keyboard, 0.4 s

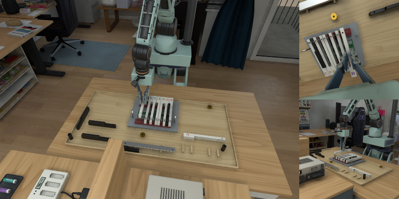R -31 674 729, 0 100 0, -99 0 15, 11. Base. Camera 779, 0 68 74, 100 0 0

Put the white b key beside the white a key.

> f6 x11
